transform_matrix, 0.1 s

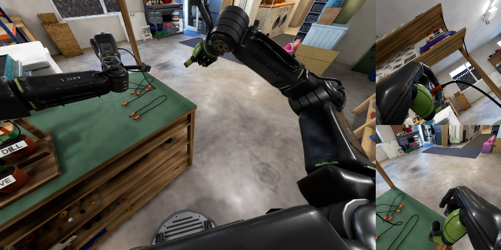R 583 -127 297, 45 54 -71, 77 -64 0, 19, tips 17 23 106, 17 71 108, 6 44 74, -10 40 66, -22 39 60. L 723 165 318, 89 25 -38, -37 -8 -92, 0, tips 17 -36 105, 19 -57 108, 6 -45 62, -10 -42 56, -22 -42 51. Base. Camera 101 -17 491, 65 -14 -74, -21 -98 0
right matrix: 0.456 0.767 0.451 0.583 0.546 -0.642 0.539 -0.127 0.703 0.000 -0.712 0.297; gripper: 0.019; thumb: 0.017 0.023 0.106; index: 0.017 0.071 0.108; middle: 0.006 0.044 0.074; ring: -0.010 0.040 0.066; little: -0.022 0.039 0.060
left matrix: 0.262 -0.374 0.890 0.723 -0.965 -0.083 0.249 0.165 -0.019 -0.924 -0.382 0.318; gripper: 0.000; thumb: 0.017 -0.036 0.105; index: 0.019 -0.057 0.108; middle: 0.006 -0.045 0.062; ring: -0.010 -0.042 0.056; little: -0.022 -0.042 0.051
base: 0.000 0.000 0.000

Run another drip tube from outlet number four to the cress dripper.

right matrix: 0.423 0.805 0.416 0.588 0.573 -0.594 0.565 -0.096 0.702 -0.001 -0.712 0.289; gripper: 0.020; thumb: 0.017 0.022 0.107; ring: -0.010 0.040 0.065; little: -0.021 0.039 0.060
left matrix: 0.220 -0.327 0.919 0.715 -0.975 -0.062 0.212 0.163 -0.012 -0.943 -0.332 0.373; thumb: 0.020 -0.050 0.098; index: 0.021 -0.043 0.099; ring: -0.011 -0.042 0.056; little: -0.021 -0.042 0.051
